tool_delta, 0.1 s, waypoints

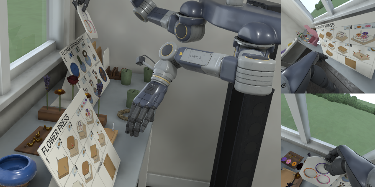R -225 277 1613, 7 92 -38, -98 14 17, 0, tips 15 39 124, 24 53 125, 6 53 125, -10 43 56, -22 42 51. L 47 519 1050, -1 100 1, 59 0 81, 96, tips 15 12 123, 21 -106 124, 4 -106 125, -13 -107 122, -28 -104 102. Base. Camera 730, 3 37 93, 100 -9 0

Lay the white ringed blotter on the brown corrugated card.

R562499535504506500500t501510497i498495498m500495497r501499501l501500501 L500500500500500500500 B500500500
